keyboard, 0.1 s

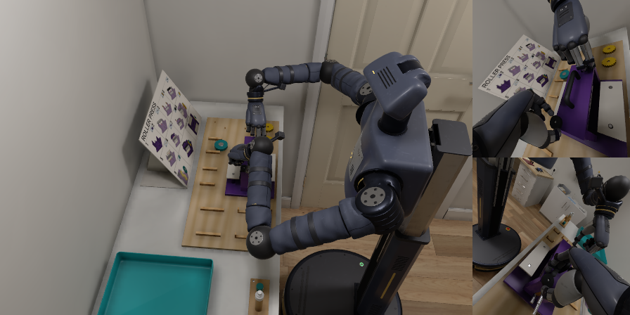R 86 1181 1214, 0 100 0, 5 0 -100, 25, tips 16 25 124, 24 66 125, 6 65 125, -10 40 66, -21 39 60. L 21 1179 1049, 0 100 1, 64 1 -77, 15, tips 15 -26 125, 15 -68 125, 6 -43 74, -9 -40 66, -21 -39 60. Base. Camera 2147, 0 73 68, 100 0 0

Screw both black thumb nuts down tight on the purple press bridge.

R> q2 x4 thumb -1 -2 0 index 0 -2 0 middle 0 -2 0 L> q2 x2 thumb 0 2 0 index 0 2 0
